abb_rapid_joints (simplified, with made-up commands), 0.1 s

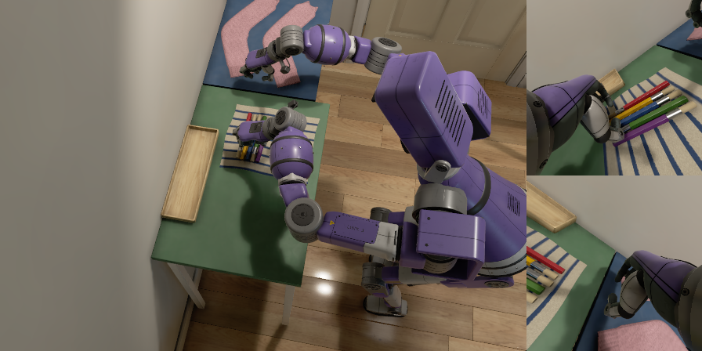R joints 85 52 -36 85 53 -72 18, 636 -357 57, 0 0 -100, 100 0 0, 16, tips 17 25 106, 17 68 108, 7 44 74, -10 41 66. L joints 114 1 -87 79 38 -82 80, 608 -121 52, 10 0 -100, -100 0 -10, 15, tips 17 -26 106, 17 -68 107, 7 -44 70, -10 -41 63. Torso joints 305. Base. Camera 385 612 1402, 11 -42 -90, -98 -21 -2
T_ROB_R: MoveAbsJ [84.5,52.5,-35.6,85.1,53.1,-72.1,17.7], v10, fine, tool0;
T_ROB_R: g_MoveTo 15.6;
T_ROB_R: Set_thumb [17.3,25.4,106.3];
T_ROB_R: Set_index [17.5,68.3,107.8];
T_ROB_R: Set_middle [6.6,43.7,73.7];
T_ROB_R: Set_ring [-10.0,40.5,65.6];
T_ROB_L: MoveAbsJ [114.0,0.9,-86.9,78.6,37.7,-82.3,80.2], v10, fine, tool0;
T_ROB_L: g_MoveTo 15.3;
T_ROB_L: Set_thumb [17.2,-25.6,106.4];
T_ROB_L: Set_index [17.4,-67.9,107.3];
T_ROB_L: Set_middle [6.7,-44.0,70.1];
T_ROB_L: Set_ring [-9.8,-40.6,63.0];
Set_torso [305.1];
Set_base [0.0,0.0,0.0];

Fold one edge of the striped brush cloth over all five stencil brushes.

T_ROB_R: g_MoveTo 15.9;
T_ROB_R: Set_thumb [17.0,25.5,106.8];
T_ROB_R: Set_index [17.5,67.8,107.8];
T_ROB_R: Set_middle [6.6,43.7,73.8];
T_ROB_R: Set_ring [-10.0,40.8,65.7];
T_ROB_L: MoveAbsJ [114.3,3.9,-84.2,74.7,42.4,-79.6,72.9], v300, fine, tool0;
T_ROB_L: g_MoveTo 15.6;
T_ROB_L: Set_thumb [17.2,-26.1,106.4];
T_ROB_L: Set_index [17.4,-68.4,107.3];
T_ROB_L: Set_middle [5.8,-43.8,73.1];
T_ROB_L: Set_ring [-9.8,-40.6,65.4];
Set_base [-0.1,0.2,0.0];
